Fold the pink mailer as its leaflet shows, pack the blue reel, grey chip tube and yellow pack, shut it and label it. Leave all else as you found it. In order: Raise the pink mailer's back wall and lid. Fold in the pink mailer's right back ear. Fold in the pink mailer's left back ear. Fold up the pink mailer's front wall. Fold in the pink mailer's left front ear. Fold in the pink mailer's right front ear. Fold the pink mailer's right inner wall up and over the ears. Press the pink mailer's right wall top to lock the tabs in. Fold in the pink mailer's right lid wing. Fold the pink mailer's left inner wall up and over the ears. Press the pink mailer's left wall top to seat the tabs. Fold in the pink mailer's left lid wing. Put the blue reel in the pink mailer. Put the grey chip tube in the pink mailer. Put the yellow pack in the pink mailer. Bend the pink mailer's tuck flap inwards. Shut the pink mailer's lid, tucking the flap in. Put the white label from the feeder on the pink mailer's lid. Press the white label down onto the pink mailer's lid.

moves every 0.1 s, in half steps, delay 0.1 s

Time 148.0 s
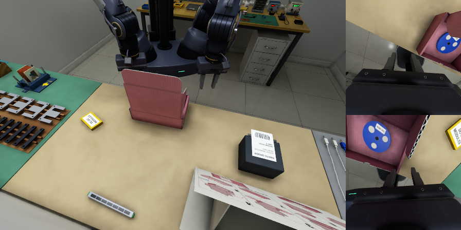C550 R459611388498600498403498475042e416495421 L539608380500600500400500490040e562495432

R392502475497474505500
R402498446497476505500
R415496418496476507497
R431498405496476507500
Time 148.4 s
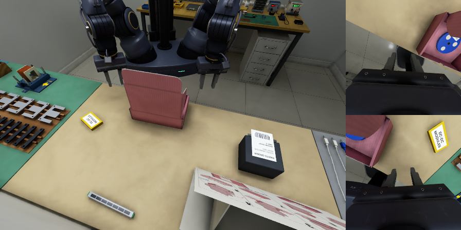C550 R437612385496600495409495458039e413493431 L539608380500600500400500490040e562495432

R447498391497476505497
R463498385497476505500
R479498381497478505500e478538428
R493498383497478505500e481542426
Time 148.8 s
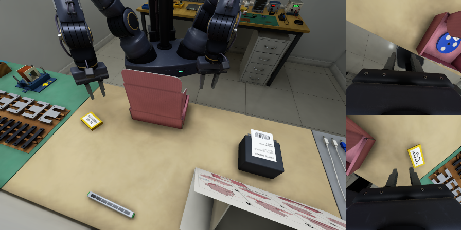C550 R425612364494600492418491444033e409498421 L538608380500600500400500490040e562495432

R507498380495476504500e489546421
R523500381494476506500e500546419
R537500385494478506500
R545500391495478504500
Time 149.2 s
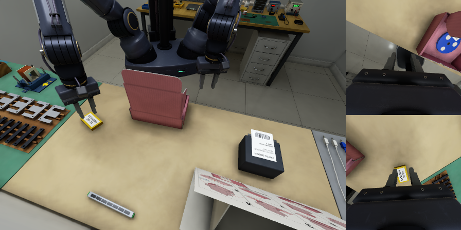C550 R425612340493599489428487431033e407507405 L538608380500600500400500490040e562495432

R549500391495478504500
R550500390495478504500
R550500390495478504500
R548500390495478504500
